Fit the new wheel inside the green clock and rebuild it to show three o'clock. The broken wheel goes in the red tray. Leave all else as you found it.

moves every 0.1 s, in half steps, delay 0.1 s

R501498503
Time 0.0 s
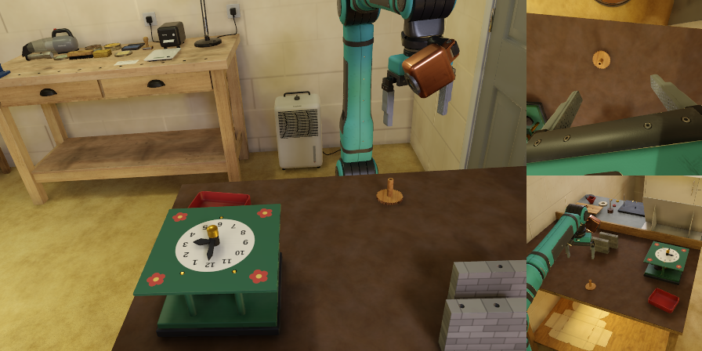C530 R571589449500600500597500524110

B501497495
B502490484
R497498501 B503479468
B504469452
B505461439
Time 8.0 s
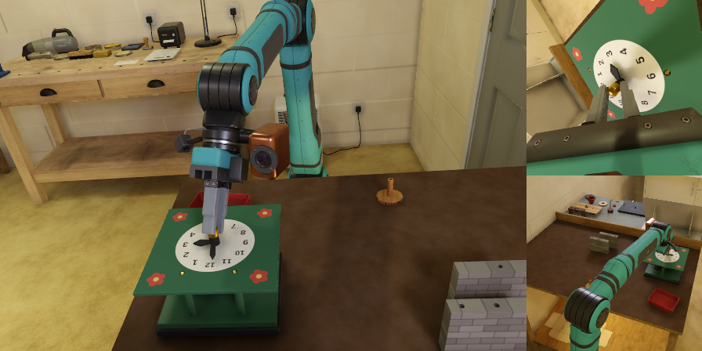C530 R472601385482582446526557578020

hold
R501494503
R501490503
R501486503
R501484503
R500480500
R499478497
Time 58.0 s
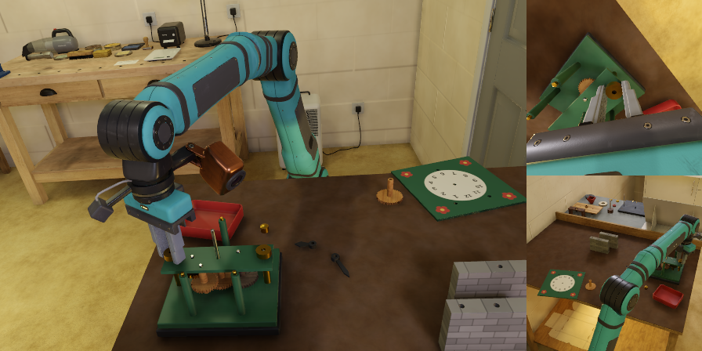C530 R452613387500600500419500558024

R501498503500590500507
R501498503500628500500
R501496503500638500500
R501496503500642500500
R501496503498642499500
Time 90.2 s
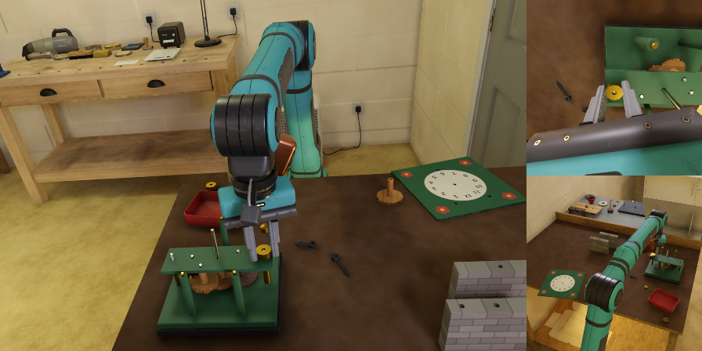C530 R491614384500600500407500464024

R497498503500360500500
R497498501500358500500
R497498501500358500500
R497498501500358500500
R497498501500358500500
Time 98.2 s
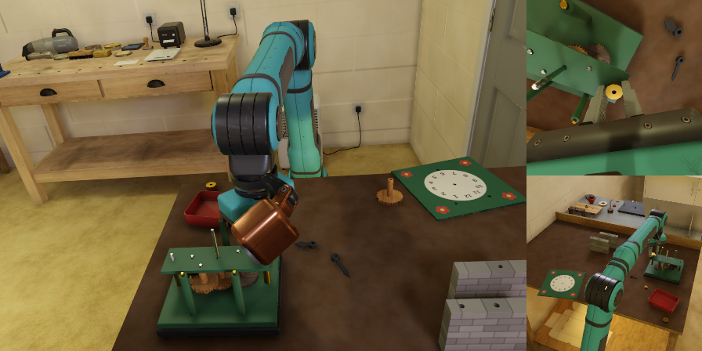C530 R491613384500600500562500578024

R497498501500358500500
R497498501500358500500
R497498501500358500500
R497498501500358500500
R497498501500358500500
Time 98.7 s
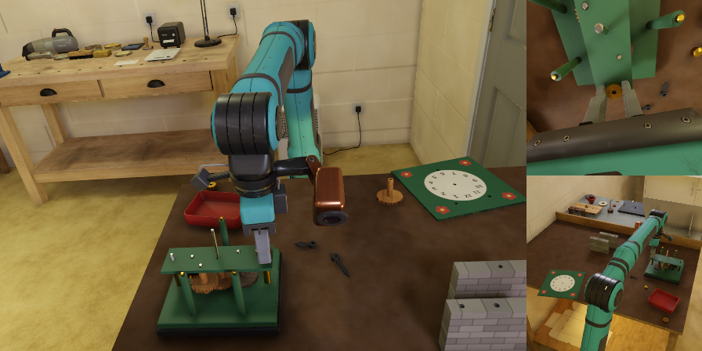C530 R491613384500600500476500597024

R497498501500358500500
R497498501500372500500
R497498501500412500500
hold
hold
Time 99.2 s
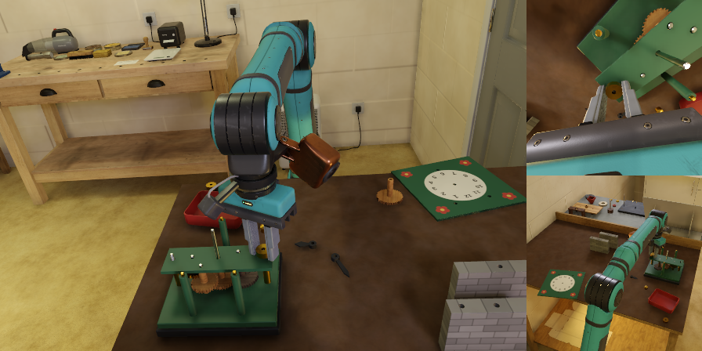C530 R491613384500600500411500545024

hold
hold
R499498502500500500500
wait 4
R499498502500500500500
hold
hold
hold
R499498502500542500510
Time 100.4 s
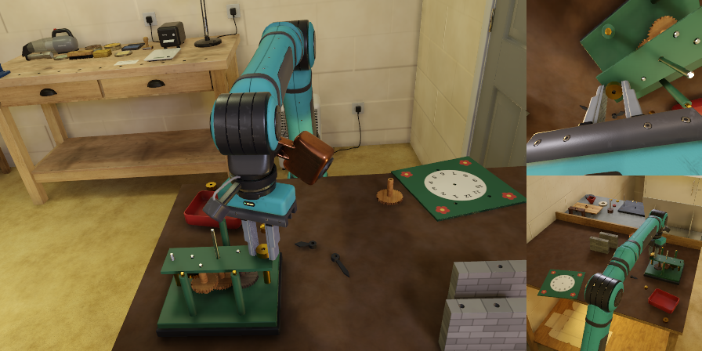C530 R491613384500600500409500541024

R497498501500584500507
R497498501500620500500
R499496502500634500500
R499496502499640502500
R501496503499642502500
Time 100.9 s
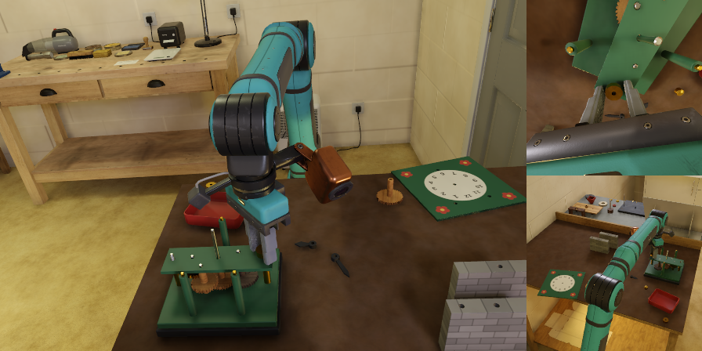C530 R491613384500600500462500593031

R501498503497642501500
R501498503498642499500
R499498502498642499500
R499498502500642500500
R499498502500642500500
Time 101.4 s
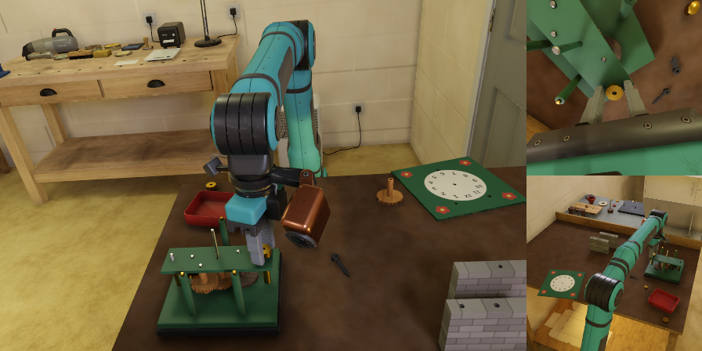C530 R491613384500600500559500581031

R501496503499642502500
R501496503499642502500
R501496503499642502500
R499498502499642502500
R499498502499642502500
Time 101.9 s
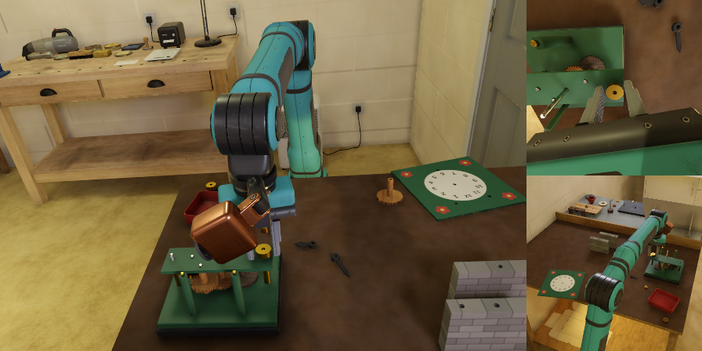C530 R491613384500600500600500492031

R499498502500642500500
R501498503500642500500
R501498503500642500500
R501498503500642500500
R500496500500642500500
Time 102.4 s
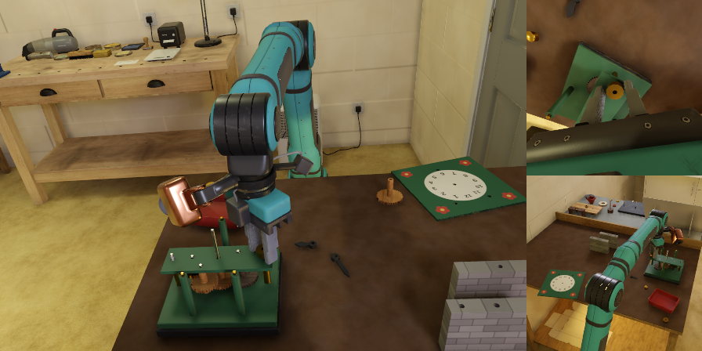C530 R491613384500600500545500411031

R500496500500642500500
R500498500502642501500
R501498503502642501500
R501498503502642501500
R501496503500642500500
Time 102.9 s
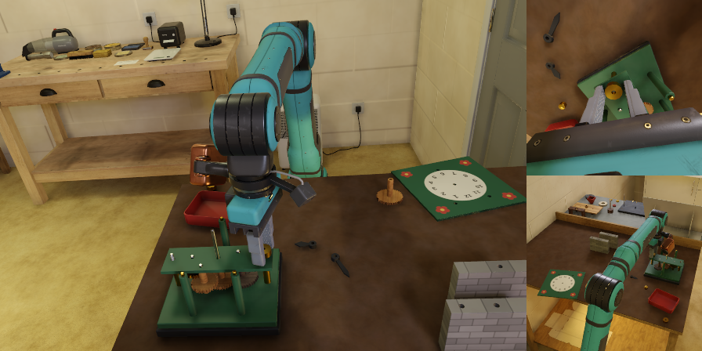C530 R491613384500600500448500415031

R499496502500620500483
R499498502500578500500
hold
hold
R499498502500482500500
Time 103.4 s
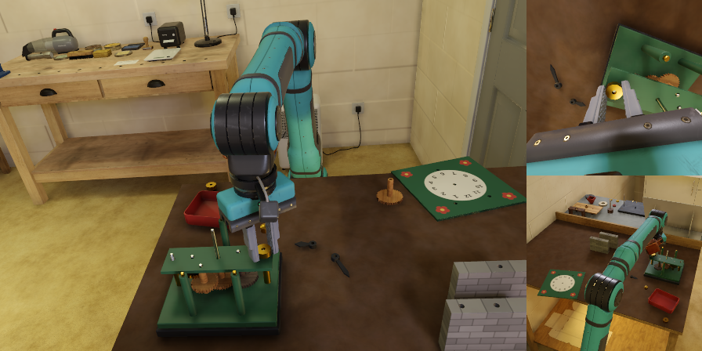C530 R491613384500600500411500455024

R499498502500438500500
R499498502500394500500
R499498502500368500500
R499498502500360500500
R499498502500358500500
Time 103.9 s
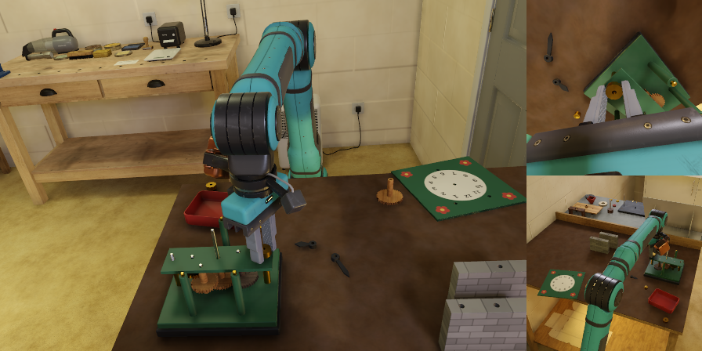C530 R491613384500600500458500409024

R499498502500358500500
R499498502500358500500
R499498502500358500500
R499498502500358500500
R499498502500358500500
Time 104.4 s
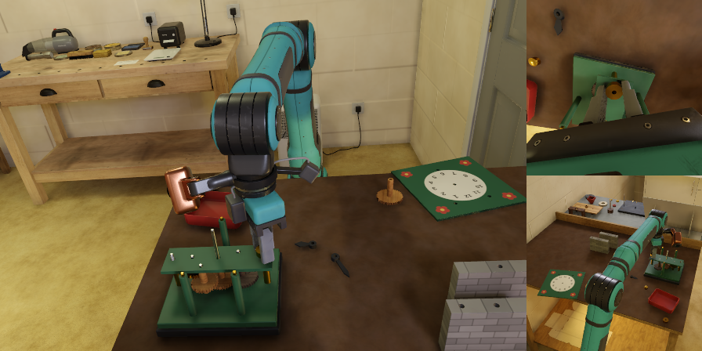C530 R491613384500600500556500417024

R499498502500358500500
R499498502500358500500
R499498502500358500500
R499498502500358500500
R499498502500358500500
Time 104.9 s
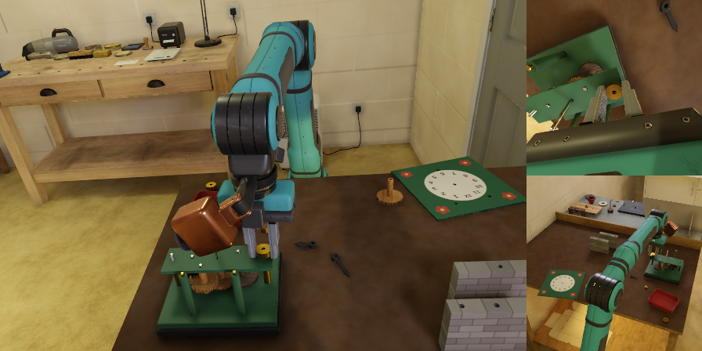C530 R491613384500600500600500504024

R497498501500358500500
R497498501500358500500
R497498501500358500500
R497498501500358500500
R499498502500358500500
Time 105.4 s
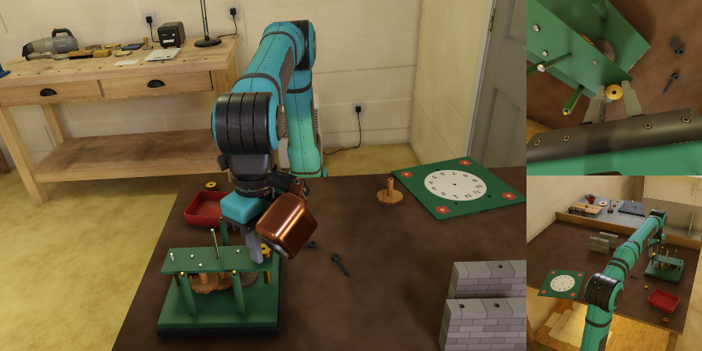C530 R491613384500600500549500587024

R499498502500358500500
R499498502500358500500
R497498501500358500500
R497498501500358500500
R497498501500358500500
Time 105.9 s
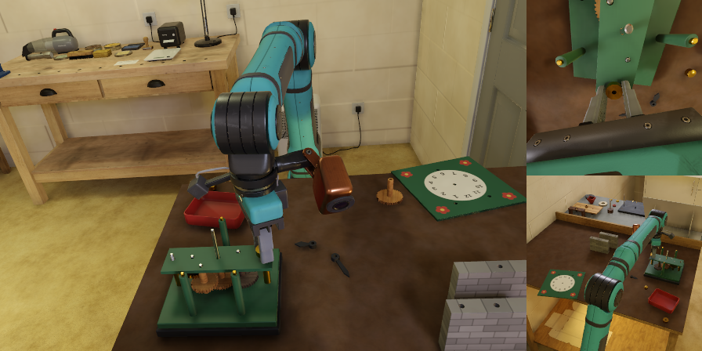C530 R491613384500600500452500588024

R497498501500366500500
R497498501500404500500
R497498501500448500500
hold
hold
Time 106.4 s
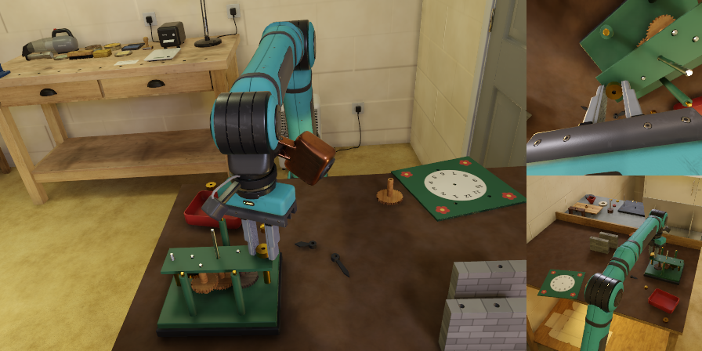C530 R491613384500600500409500542024

hold
R499498502500500500500
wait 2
R499498502500546500510
R499498502500592500507
R499498502500628500500
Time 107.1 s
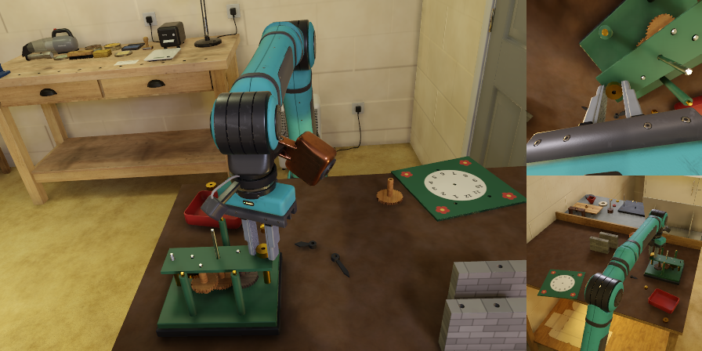C530 R491613384500600500419500558034

R499498502500640500500
R499496502500642500500
R499496502498642499500
R499496502498642499500
R501498503497642501500
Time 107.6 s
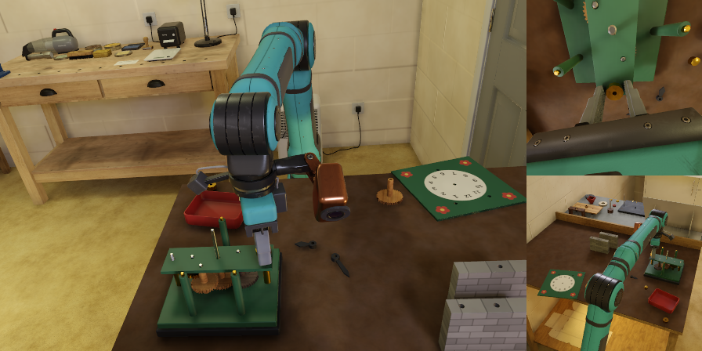C530 R491613384500600500506500600031

R501498503500642500500
R501498503500642500500
R499498502500642500500
R499496502499642502500
R499496502499642502500
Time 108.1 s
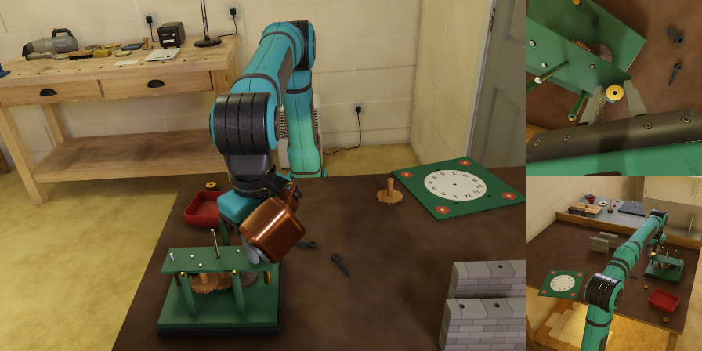C530 R491613384500600500588500547031

R501496503499642502500
R501498503500642500500
R501498503500642500500
R499498502500642500500
R499498502499642502500
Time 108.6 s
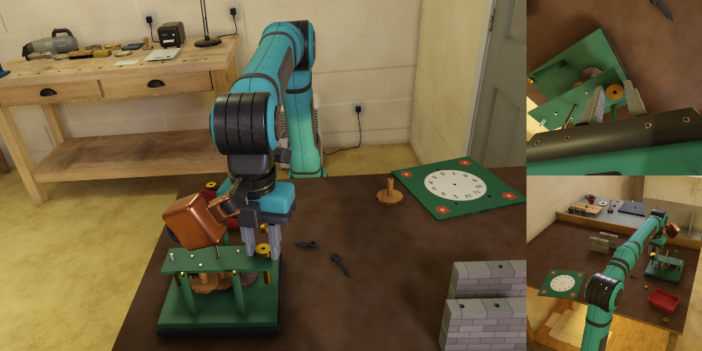C530 R491613384500600500586500449031

R501498503499642502500
R501498503502642501500
R501498503500642500500
R499498502500642500500
R499496502500642500500
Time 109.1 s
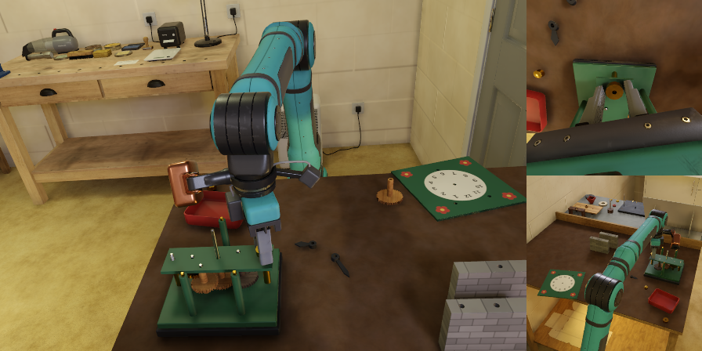C530 R491613384500600500502500400031

R501496503500642500500
R500498500501642498500
R501498503501642498483
R499498502501614498500
R499496502502570501500
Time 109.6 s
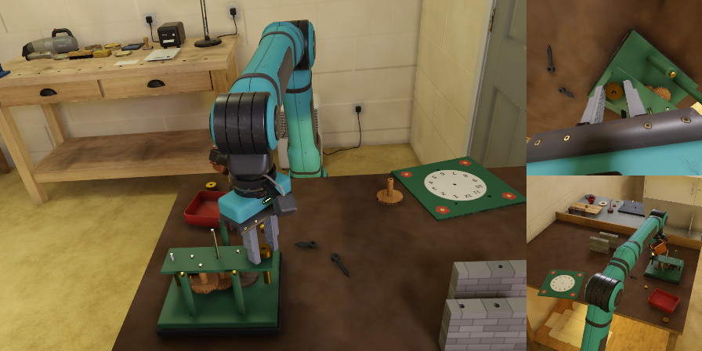C530 R491613384500600500417500444024

R499496502
hold
R499496502500472500500
R499496502500426500500
R499496502500386500500
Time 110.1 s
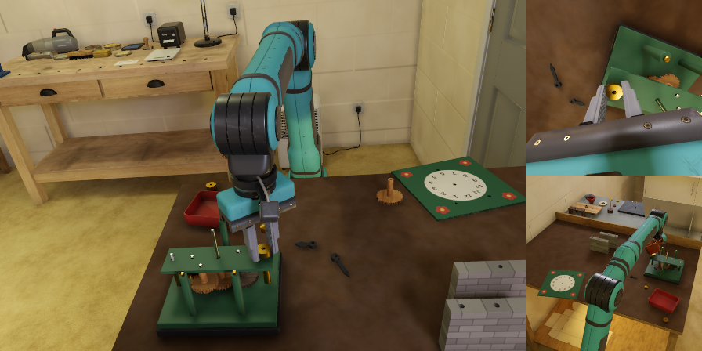C530 R491613384500600500418500443024

R499496502500366500500
R499496502500360500500
R499496502500358500500
R499496502500358500500
R499496502500358500500
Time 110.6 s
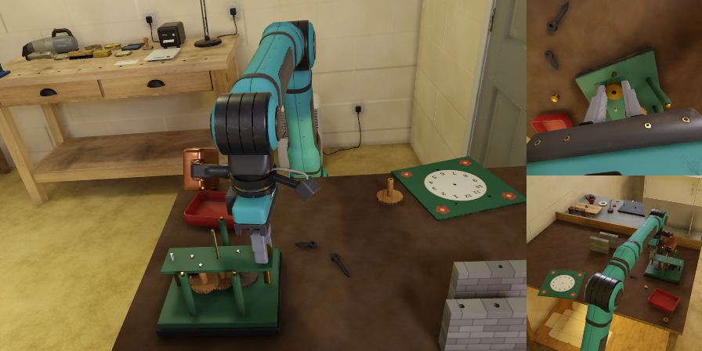C530 R491613384500600500502500400024

R499496502500358500500
R499496502500358500500
R499496502500358500500
R499496502500358500500
R499496502500358500500
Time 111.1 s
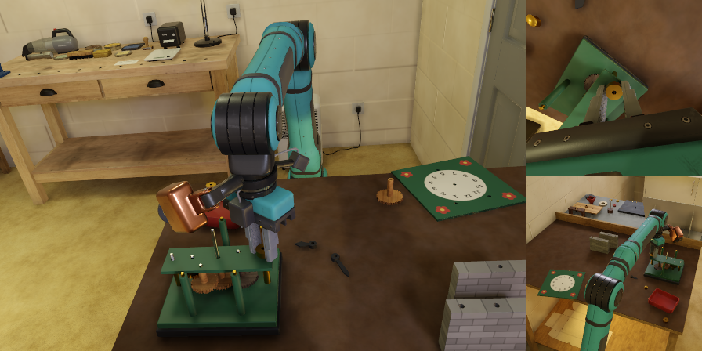C530 R491613384500600500586501449024

R499496502500358500500
R499496504500358500500
R499496504500358500500
R499496504500358500500
R499496504500358500500
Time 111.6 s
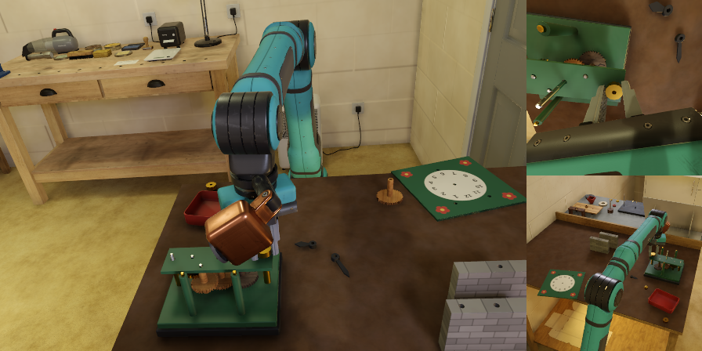C530 R491613384499600500588501547024

R499496502500358500500
R499496502500358500500
R499496502500358500500
R499496502500358500500
R497496501500358500500
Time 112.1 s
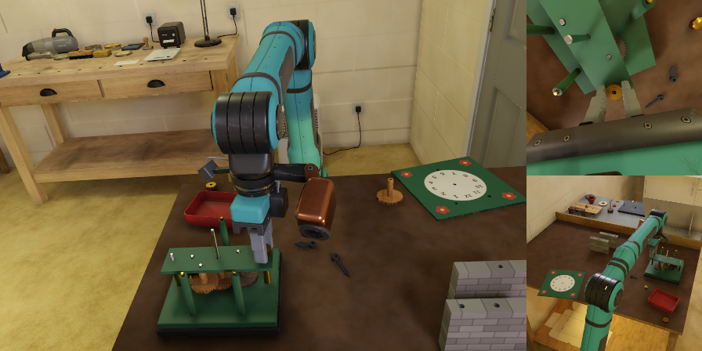C530 R491613384500600499507501600024

R497496501500358500500
R497496501500358500500
R499496502500358500500
R499496502500372500500
R499496502500412500500
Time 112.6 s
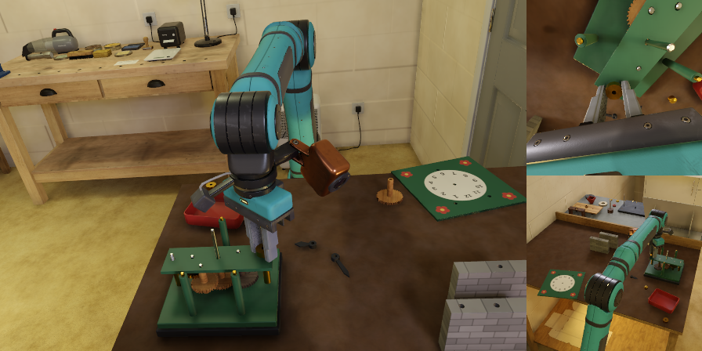C530 R491613384500600500419501559024

hold
hold
hold
hold
R499496502500544500510
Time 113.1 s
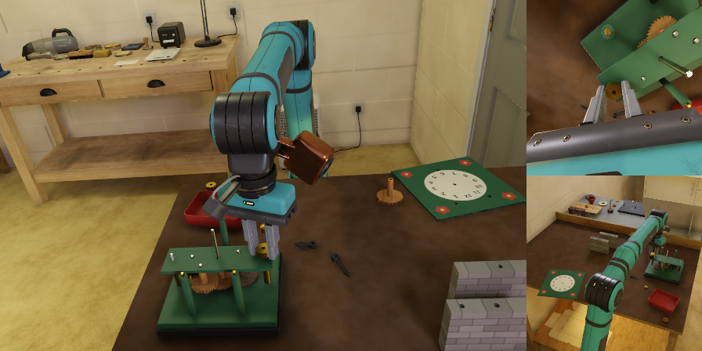C530 R491613384500600500409501542024

R499496502500588500508
R499498502500626500500
R499498502500638500500
R499498502500640500500
R499498502500640500500
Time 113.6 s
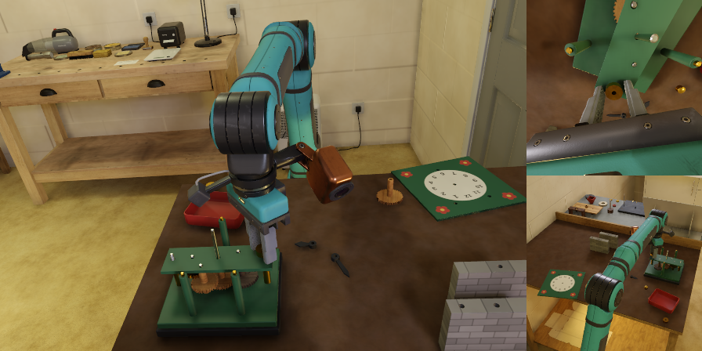C530 R491613384500600500466500594032

R499498502500640500500
R501498503499640502500
R501496503499640502500
R501496503497640501500
R499496502497640501500
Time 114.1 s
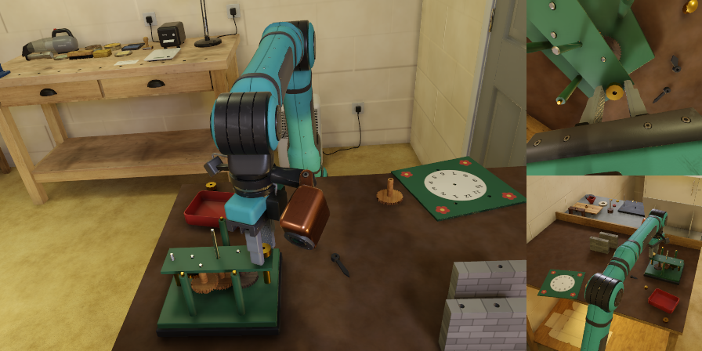C530 R491613384500600500561500579032

R499498502497640501500
R499498502500640500500
R501498503500640500500
R501498503500640500500
R501498503499640502500
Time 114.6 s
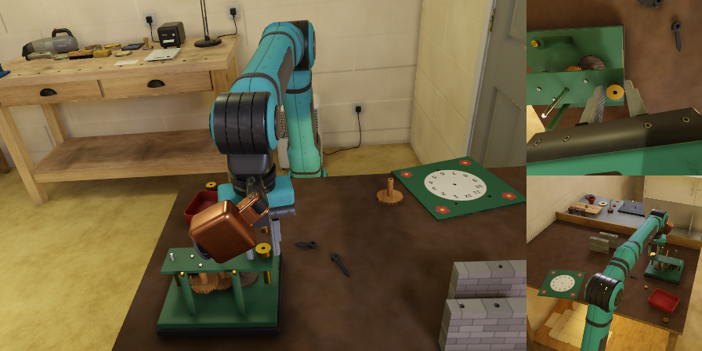C530 R491613384500600500600500491032

R501498503499640502500
R499498502500640500500
R499496502500640500500
R499496502500640500500
R501498503502640501500
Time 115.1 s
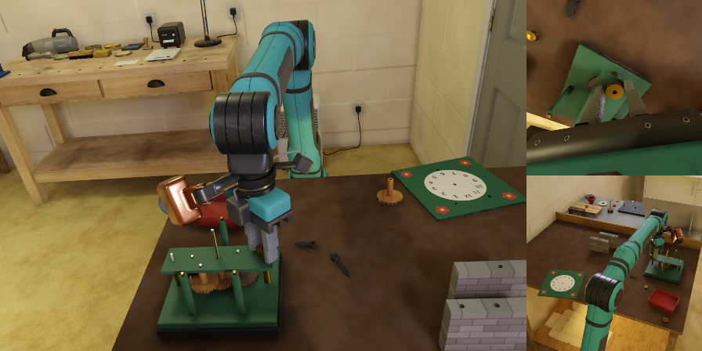C530 R491613384500600500546500411032

R501498503502642501500
R501498503500642500500
R500498500500640500500
R499496502500640500500
R500498500500640500500
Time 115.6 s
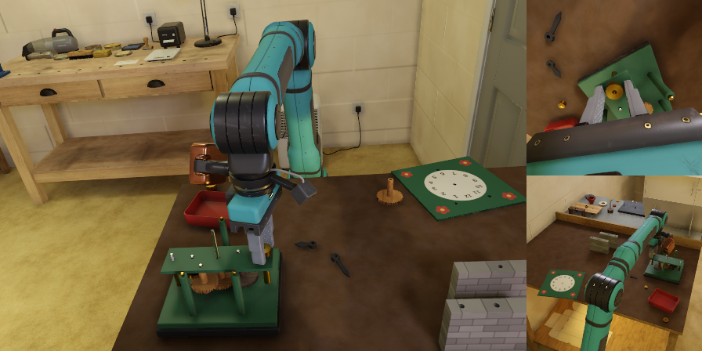C530 R491613384500600500449500414032

R499498502500640500500
R501498503500640500500
R501496503501620498483
R501496503501578498500
hold
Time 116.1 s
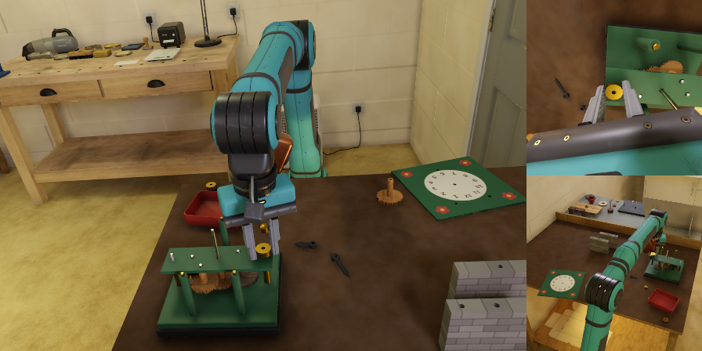C530 R491613384500600500401500486024

R499498502
R499498502500482500500
R499498502500438500500
R499498502500396500500
R499498502500370500500
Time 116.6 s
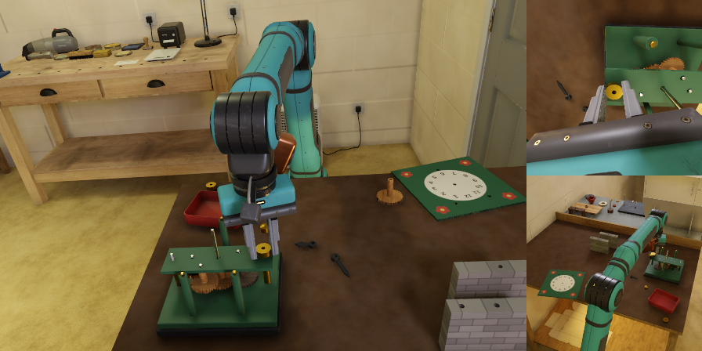C530 R491613384500600500407500464024

R499498502500362500500
R499498502500360500500
R499498502500360500500
R499498502500360500500
R499498502500360500500
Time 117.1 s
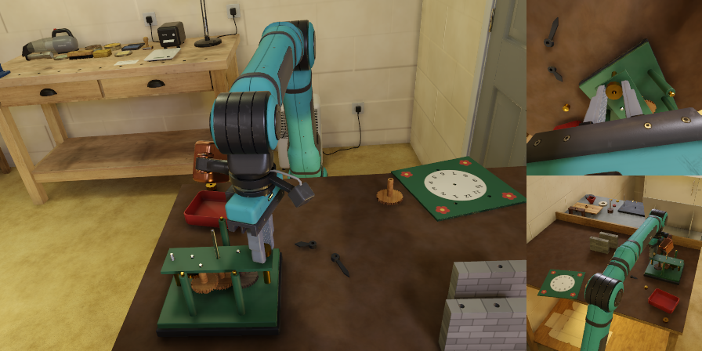C530 R491613384500600500479500402024

R499498502500360500500
R499498502500360500500
R499498502500360500500
R499498502500360500500
R499498502500360500500
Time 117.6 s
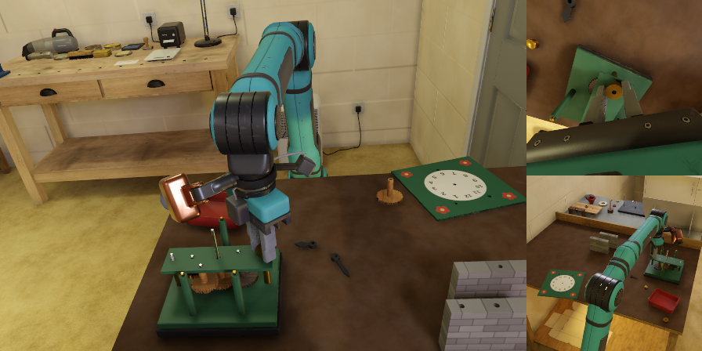C530 R491613384500600501571500430024

R499498502500360500500
R499498502498360499500
R499498502498360499500
R499498502498360499500
R499498504500358500500
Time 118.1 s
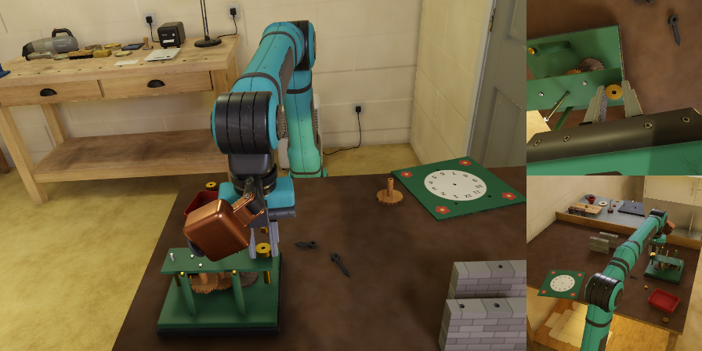C530 R491613384500600500597500522024

R499498504500358500500
R499498502500360500500
R499498502500360500500
R499496502500360500500
R499496502500360500500
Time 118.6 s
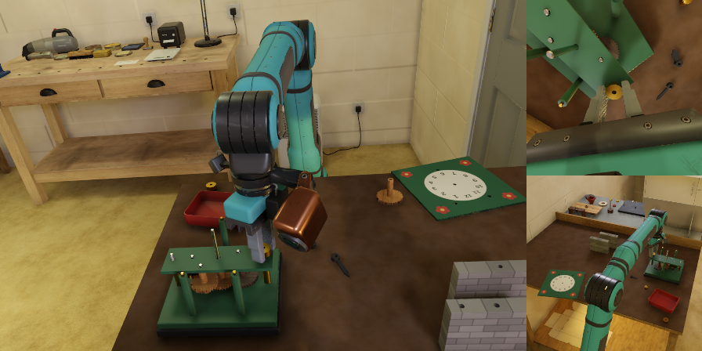C530 R491613384499600500533500594024

R499494502501360498500
R499494502501360498500
R499494502501360498500
R499494502500360500500
R499494502500362500500
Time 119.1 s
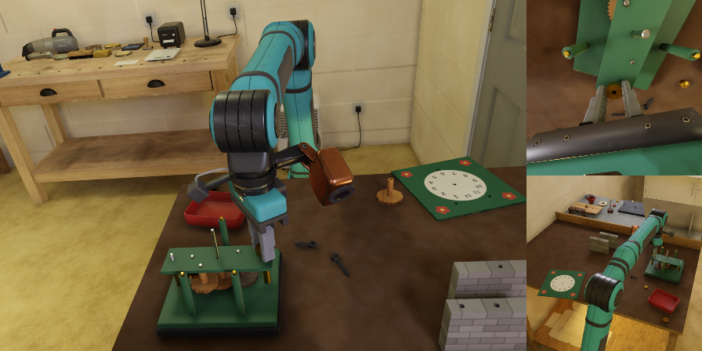C530 R491612384501600500438501578024

R499494502499396502500
R499494502500440500500
R499496502
R499496502500494500500
hold
